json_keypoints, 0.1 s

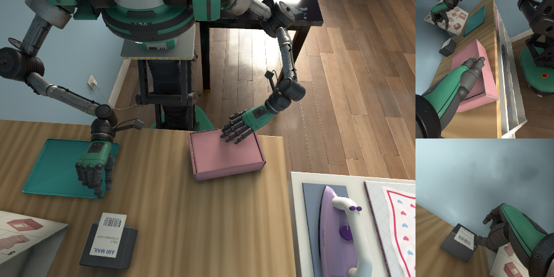R 584 -75 965, 76 4 -65, 65 4 76, 21, tips 15 22 125, 15 72 125, 6 43 74, -10 40 66, -21 39 60. L 310 358 854, 0 -1 -100, -35 94 -1, 31, tips 55 -104 74, 27 -143 95, 5 -157 97, -18 -146 96, -40 -122 85. Base. Camera 730 230 1551, -47 -3 -88, -3 100 -2
{"right": {"points": [492.7, -79.5, 1042.6, 571.0, -75.3, 949.4, 597.3, -73.8, 980.6], "thumb": [14.9, 21.8, 124.8], "index": [15.2, 71.7, 125.0], "middle": [6.4, 43.4, 73.9], "ring": [-9.9, 40.2, 66.0], "little": [-21.4, 38.8, 60.0]}, "left": {"points": [310.0, 359.7, 974.1, 301.2, 382.3, 853.8, 319.3, 334.4, 854.4], "thumb": [55.0, -103.7, 74.4], "index": [26.7, -143.2, 95.3], "middle": [5.2, -156.6, 97.4], "ring": [-17.7, -146.3, 96.2], "little": [-40.4, -122.4, 85.4]}, "base": [0.0, 0.0, 0.000]}

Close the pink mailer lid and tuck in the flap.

{"right": {"points": [494.4, -79.5, 1041.8, 572.6, -75.3, 948.6, 598.8, -73.8, 979.6], "thumb": [15.1, 21.5, 124.5], "index": [15.1, 71.9, 125.0], "middle": [6.3, 44.3, 74.1], "ring": [-9.9, 40.2, 66.1], "little": [-21.1, 38.9, 60.1]}, "left": {"points": [313.0, 355.5, 966.0, 303.3, 376.2, 846.8, 316.5, 341.8, 845.4], "thumb": [55.3, -103.4, 74.3], "index": [26.6, -143.5, 94.8], "middle": [1.2, -149.0, 106.9], "ring": [-16.7, -146.0, 96.5]}}
